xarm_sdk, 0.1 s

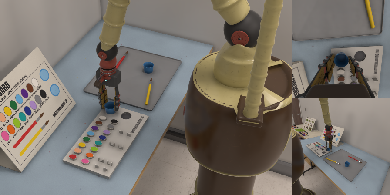R 528 -68 49, 0 0 -100, -98 20 0, 48. Base. Camera 63 1256 1284, 17 -74 -65, -97 -23 1
arm.set_servo_cartesian([527.6, -68.2, 48.9, 180.0, 0.0, -101.4])
arm.set_gripper_position(309)
base.move(0.0, 0.0, 0.0)

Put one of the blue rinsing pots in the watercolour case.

arm.set_servo_cartesian([527.7, -68.3, 48.9, 180.0, 0.0, -101.5])
arm.set_gripper_position(397)
base.move(0.0, -0.2, 0.0)
